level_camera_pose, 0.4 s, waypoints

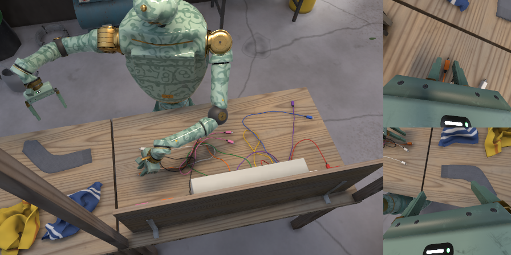R -635 1056 684, 27 86 -44, -85 0 -53, 110. L -250 1261 479, -55 81 -20, -35 0 94, 28. Base. Camera 1320, -1 87 49, 100 1 0
R341764421527586456415500447110 L437815370445581480465500594028 B500500500

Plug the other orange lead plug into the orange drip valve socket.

L437826371445581481467500595028
